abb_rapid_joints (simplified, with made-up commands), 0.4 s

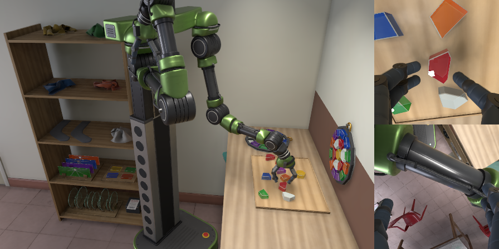R joints 29 79 129 20 115 -14, 232 -345 1566, 0 0 -100, 100 0 0, 126, tips 0 -75 146, 12 74 147, -12 74 147. L joints -2 7 81 -15 -50 -157, 577 224 864, 0 0 -100, 96 27 0, 47, tips 0 33 145, 12 -31 147, -12 -31 147. Torso joints 763. Base. Camera 981 -1061 1855, -56 69 -46, 78 62 -2
T_ROB_R: MoveAbsJ [29.4,78.7,128.8,20.4,114.9,-14.4], v10, fine, tool0;
T_ROB_R: g_MoveTo 126.1;
T_ROB_R: Set_thumb [0.0,-74.8,145.6];
T_ROB_R: Set_index [11.5,73.6,146.7];
T_ROB_R: Set_middle [-11.5,73.6,146.7];
T_ROB_L: MoveAbsJ [-2.1,7.4,80.6,-14.7,-50.2,-156.8], v10, fine, tool0;
T_ROB_L: g_MoveTo 47.2;
T_ROB_L: Set_thumb [0.0,32.8,145.4];
T_ROB_L: Set_index [11.5,-31.4,146.9];
T_ROB_L: Set_middle [-11.5,-31.4,147.0];
Set_torso [762.8];
Set_base [0.0,0.0,0.0];

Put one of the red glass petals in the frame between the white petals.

T_ROB_R: MoveAbsJ [29.3,78.6,128.7,20.4,114.9,-14.4], v10, fine, tool0;
T_ROB_L: MoveAbsJ [-1.9,8.2,76.7,-15.2,-47.1,-155.9], v40, fine, tool0;
T_ROB_L: g_MoveTo 48.0;
T_ROB_L: Set_thumb [0.0,32.9,145.3];
T_ROB_L: Set_index [11.5,-31.7,146.9];
T_ROB_L: Set_middle [-11.5,-31.6,147.0];
